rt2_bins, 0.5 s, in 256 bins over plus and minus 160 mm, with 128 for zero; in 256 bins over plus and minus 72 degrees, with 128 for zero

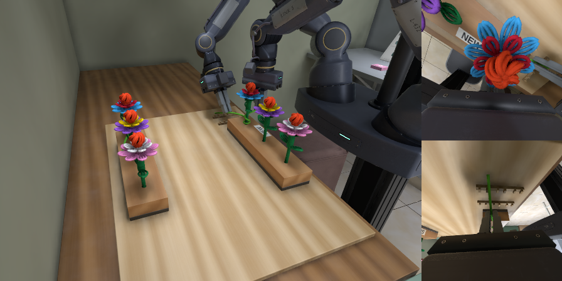R 432 -206 60, -13 58 -80, -98 -20 1, 5. L 354 -130 88, -1 4 -100, 49 -87 -4, 5. Base. Camera 780 517 432, -32 -79 -53, -93 36 2

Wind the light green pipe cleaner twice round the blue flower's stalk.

0 148 145 132 118 125 159 254 130 165 126 156 133 59 255 128 128 128
